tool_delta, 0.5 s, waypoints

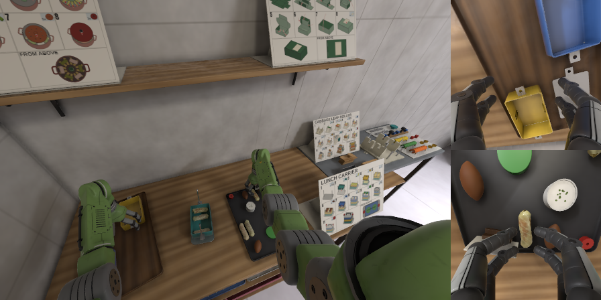R 169 790 582, 0 100 0, -94 0 -33, 27, tips 18 -22 146, 18 22 146, -18 21 146, -18 -22 146. L -452 741 348, 0 100 0, -98 0 -17, 106, tips 18 62 147, 18 -61 147, -18 -61 147, -18 61 147. Base. Camera 1692, 0 65 76, 100 0 0

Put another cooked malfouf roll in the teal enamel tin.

R495509522500499499501t500500500i500500500m500500500r500501500 L499501500500501500499i500500500m500500500r500500500 B500500500
